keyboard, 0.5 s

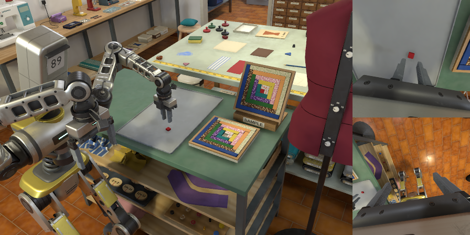R -267 558 678, 0 100 0, -57 0 -82, 110. L -113 852 1254, 0 100 0, 71 0 -70, 29. Base. Camera 927, -4 56 83, 100 8 0

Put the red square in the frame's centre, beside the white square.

L> d1 f45 w1 e3
